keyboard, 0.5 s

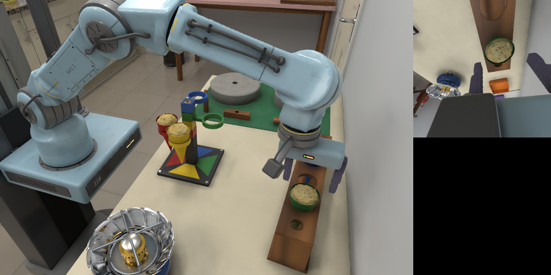R 150 399 400, 0 100 -1, 91 -1 -41, 72. Base. Camera 568, -2 61 79, 100 3 0

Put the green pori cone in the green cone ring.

> d2 f34 s1
